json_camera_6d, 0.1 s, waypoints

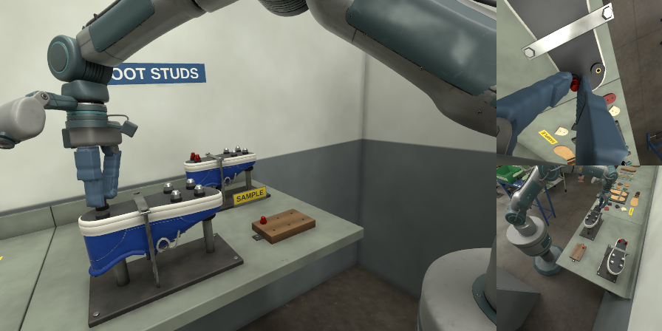R -284 65 476, 5 99 11, -19 12 -98, 13. Camera 353, -7 -97 -25
{"arm": {"position": [-0.284, 0.065, 0.476], "rotation": [0.981, -0.024, -0.190, -0.186, 0.120, -0.975], "gripper": 0.013}}

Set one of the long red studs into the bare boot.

{"arm": {"position": [-0.288, 0.066, 0.479], "rotation": [0.578, 0.164, -0.799, -0.815, 0.062, -0.577], "gripper": 0.010}}
